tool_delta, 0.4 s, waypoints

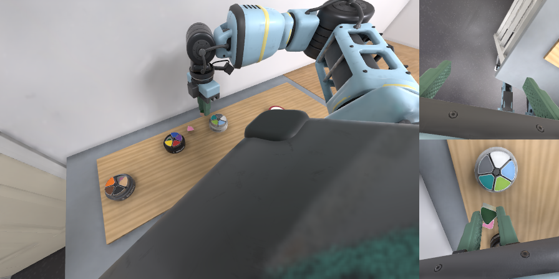R -19 347 383, 1 100 0, 57 -1 -82, 23. L -387 256 -140, 0 100 0, 70 0 72, 110. Base. Head -46 54. Camera 1255, 0 81 58, 100 0 0

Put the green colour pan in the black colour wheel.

R388495504500500449497 L500500501500500500500 B500500500
